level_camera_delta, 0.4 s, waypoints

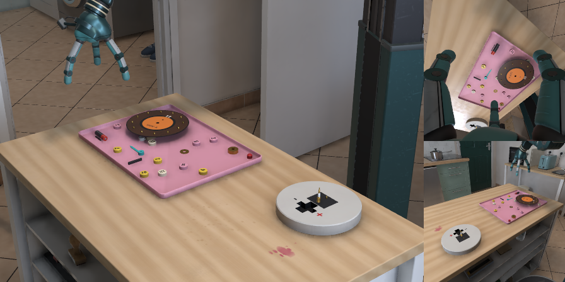R -312 659 1728, 0 100 0, 79 0 61, 148, tips 0 -84 153, 73 42 153, -73 42 153. Base. Camera 860, -1 45 89, 100 2 0

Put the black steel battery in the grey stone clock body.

R500604500t500500500 B500500500
